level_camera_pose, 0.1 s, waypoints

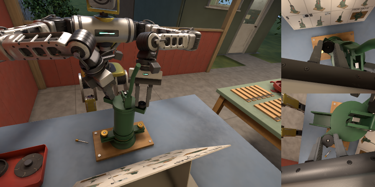R -87 319 424, 26 93 26, 70 0 -71, 27. L 40 319 386, 1 93 -37, -100 0 -1, 27. Base. Camera 570, 6 58 81, 99 -11 0
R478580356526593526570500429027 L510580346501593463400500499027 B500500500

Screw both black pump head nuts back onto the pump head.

R478580356532593520552500415000 L510580346492593463402500521000
